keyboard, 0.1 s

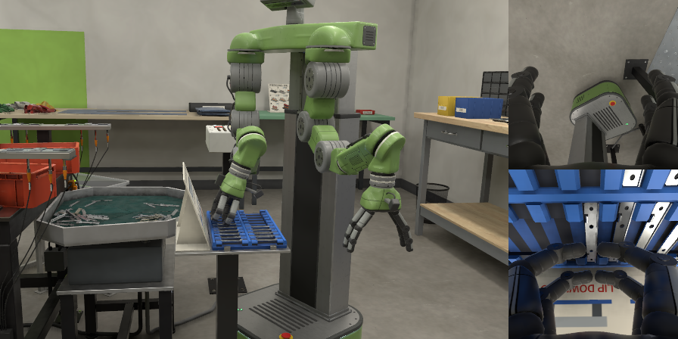R -96 415 1373, -37 93 -6, 16 0 -99, 11, tips 19 -15 131, 18 12 131, -18 9 130, -18 -9 130. L 315 400 1163, 0 100 0, -99 0 -10, 126, tips 18 74 147, 18 -74 147, -18 -74 147, -18 74 147. Base. Camera 514, 0 18 98, 100 -2 0

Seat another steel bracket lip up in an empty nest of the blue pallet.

R> d3 r7 w5 z14 ring 0 -1 0
